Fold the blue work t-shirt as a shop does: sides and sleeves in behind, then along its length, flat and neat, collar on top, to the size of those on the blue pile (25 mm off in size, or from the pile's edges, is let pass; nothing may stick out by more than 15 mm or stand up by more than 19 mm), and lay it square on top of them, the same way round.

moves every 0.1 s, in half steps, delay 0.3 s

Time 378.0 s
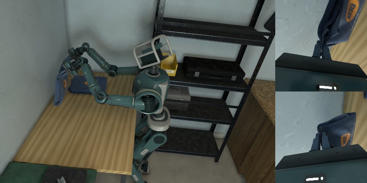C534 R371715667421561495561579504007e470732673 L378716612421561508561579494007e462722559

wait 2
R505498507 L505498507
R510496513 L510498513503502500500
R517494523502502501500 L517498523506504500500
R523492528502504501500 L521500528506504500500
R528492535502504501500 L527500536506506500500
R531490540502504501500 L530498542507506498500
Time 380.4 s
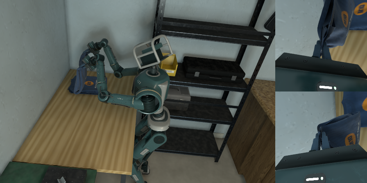C534 R406711707418555516556583499007e485748696 L412716652430559540564576500007e466727571

R543498542503506503500 L542500544510508498500e499486502
R543498542502506501500 L541500541510508498500e499484507
R543500542500506503500 L541500541510508498500e502490513
R543500542502506504500 L543500542507508498500e503490508
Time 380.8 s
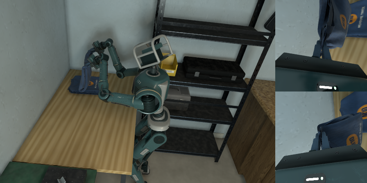C534 R415711716418553520554584498007e491751701 L421717661433558548566575501007e466725572

R543500542 L543500542507508498500e502482513
R543498542502504501500 L544500541508508497500e502482510
R543498539502504501500 L541500538508508497500e502482510
R540498537502504504500 L538500535507506498500e504484511
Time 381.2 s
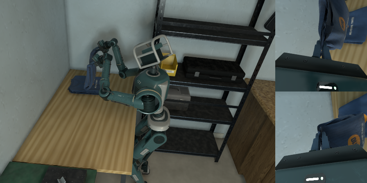C534 R424711725417551523552585497007e496753705 L430717670437556554567574501007e467722575

R535500533500504503500 L534500531507506498500e504488511
R529500528 L531498529507506498500e502484507
R521500521502502501500 L523500520e502488504
R515500516502502501500 L515500513504502498500
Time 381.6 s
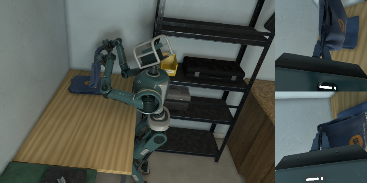C534 R432711733417549526550586496007e501755708 L438717678441554560569573502007e467719577

L508500507
hold
R500500500
hold
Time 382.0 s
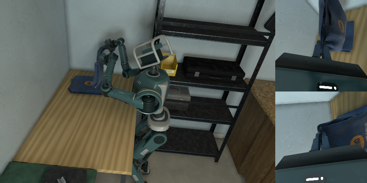C534 R436711737417549527550587496007e503755710 L441717681443553563569572502007e468718578

hold
hold
hold
hold
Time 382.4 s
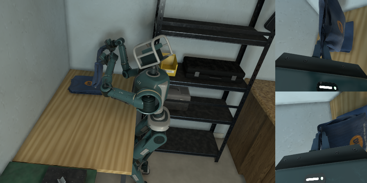C534 R436711737417549527550587496007e503755710 L441717681443553563569572502007e468718578

hold
hold
hold
hold
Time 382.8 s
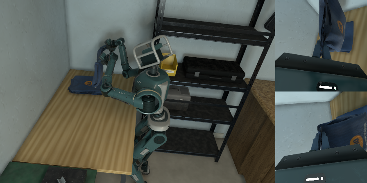C534 R436711737417549527550587496007e503755710 L441717681443553563569572502007e468718578

hold
hold
hold
hold
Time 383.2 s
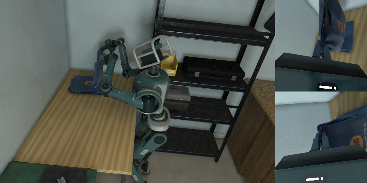C534 R436711737417549527550587496007e503755710 L441717681443553563569572502007e468718578

R503500503 L503500503
R506502505 L506500505503502500500
R509502508 L511500509504504498500e500500500
R512502510500502500500 L512500510504504498500e498492496
R517504514 L517500514507504498500e498488499
R520506517 L518502516507506498500e498492499
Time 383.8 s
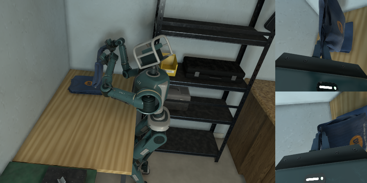C534 R437711738417549527550587496007e503756710 L442717682444553564570572502007e468718578

R521506518 L520502517507506498500
R520506517 L521502518507506498500
R521506518 L523502520508506497500
R523506520500502497500e518500513 L520502520508506497500
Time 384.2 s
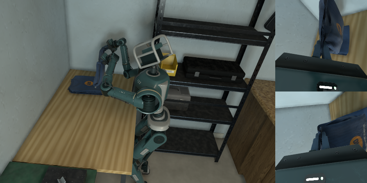C534 R441712741417549528550587495007e506757711 L446718686447551568571571502007e468716578

R521506518e525500516 L520502520508506497500
R521506518e528502516 L521502518507506498500
R520508520e528504513 L521502518507506498500
R518506518e528504513 L520502517507506498500e500498503
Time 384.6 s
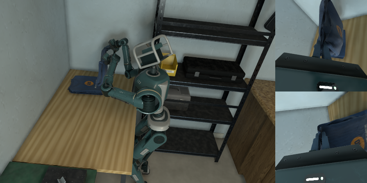C534 R445714745418550528551586495007e510757713 L450718690452548573573569503007e469719580

R517504514e526502512 L517500514507504498500e498490499
R515504513500502500500e522500511 L514500512507504498500e498490499
R511504509e515500507 L512500510e500496500
R506502508 L508500507503502500500
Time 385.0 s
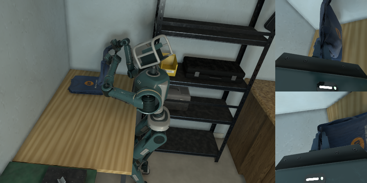C534 R449715749418550528551586495007e515758716 L454719693455545577574568503007e469719581

L505498504503502500500
R502500501
hold
hold
